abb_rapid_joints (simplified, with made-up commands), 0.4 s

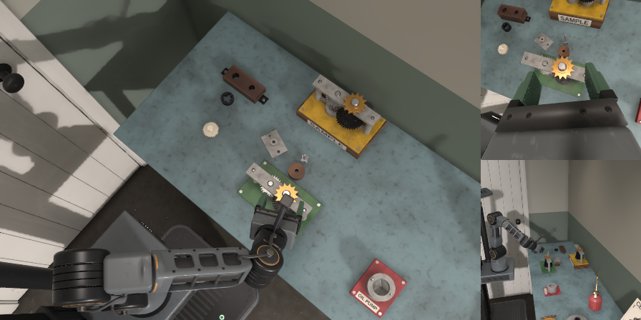R joints 44 0 121 -117 -56 -106, 442 -177 188, 72 32 -61, 43 -90 2, 76. Torso joints 429. Base. Camera 287 -322 1251, 16 26 -95, 65 -76 -10
MoveAbsJ [44.1,-0.4,120.9,-117.2,-55.8,-106.1], v10, fine, tool0;
g_MoveTo 75.8;
Set_torso [428.7];
Set_base [0.0,0.0,0.0];

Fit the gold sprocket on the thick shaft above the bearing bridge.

MoveAbsJ [50.5,-4.9,119.6,-121.6,-63.6,-103.4], v150, fine, tool0;
g_MoveTo 93.7;
